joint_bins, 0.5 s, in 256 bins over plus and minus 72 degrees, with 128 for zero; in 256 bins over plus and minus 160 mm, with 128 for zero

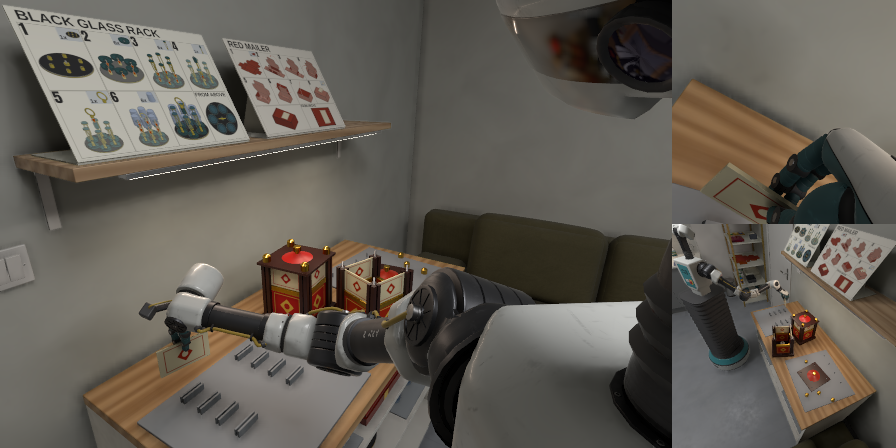R joints 20 49 70 23 -65 38, 466 -662 161, 1 -1 -100, 65 -76 1, 0, tips 15 40 124, 24 54 125, 5 54 125, -10 41 57, -22 41 52. Torso joints 443. Base. Camera 156 106 724, -6 -94 -33, -100 6 0

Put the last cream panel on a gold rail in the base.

134 135 139 118 97 157 0 128 128 128 128 128 128 128 128 128 128 130 127 128 129 127 128 128 128 128
